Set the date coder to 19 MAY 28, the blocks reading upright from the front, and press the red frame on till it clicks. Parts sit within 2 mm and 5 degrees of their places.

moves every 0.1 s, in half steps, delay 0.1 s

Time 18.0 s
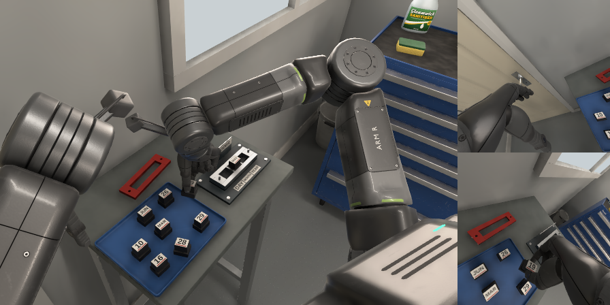C543 R487642376494598481515520597007t515530624i515561626m506544565r490542558l478541552e560577384 L443600316500600500593500462096t515512623i521394624m504394625r487393622l472396602e455582234

R548498556500424504500e612606533
R545498555500426504500
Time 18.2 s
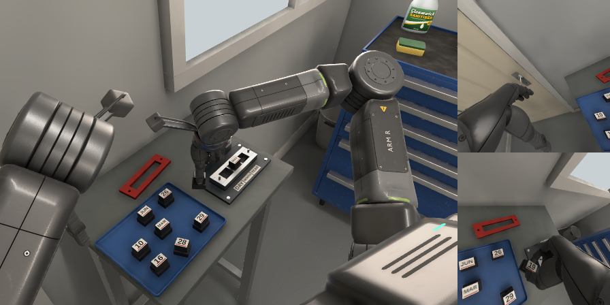C543 R492642382497598480488519597007t515530624i515561626m506544565r490542557l478541552e573586388 L443600316500600500593500462096t515512623i521394624m504394625r487393622l472396602e455582234

R545498555500426504500
R544500553500428504500
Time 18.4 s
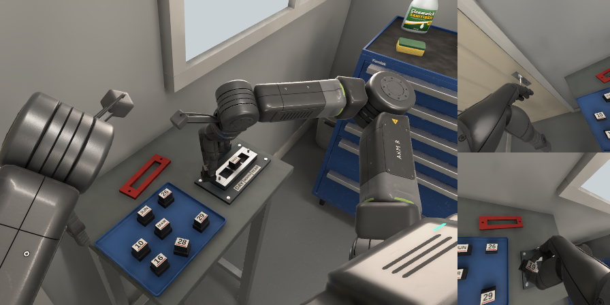C543 R497642388501598479462520590007t515530624i515561626m506544565r490542557l478541552e584597391 L443600316500600500593500462096t515512623i521394624m504394625r487393622l472396602e455582234

R540506548499434503500
R532516539498446501500
